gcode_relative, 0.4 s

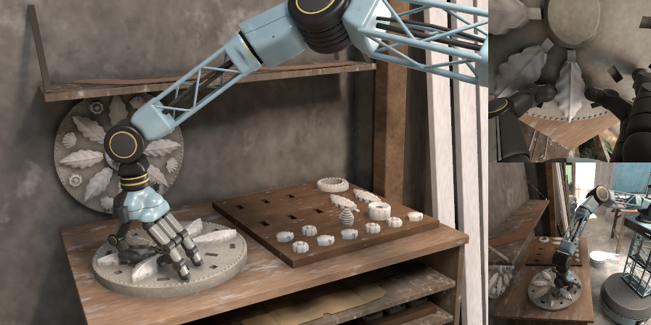R 867 197 37, -4 -4 -100, -95 -30 5, 43, tips 0 -33 158, 30 104 172, 0 33 161, -30 104 172. Base. Camera 36 867 541, 61 -75 -27, -78 -62 -5

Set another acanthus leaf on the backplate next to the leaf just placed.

G91 G1 X-7.9 Y-27.4 Z18.9 A-0.1 B-0.3 C-6.2 S48.4
M100 (thumb) 0.0 -3.6 1.1
M100 (index) 0.0 17.4 -12.2
M100 (middle) 0.0 1.8 0.1
M100 (ring) 0.0 18.4 -12.5
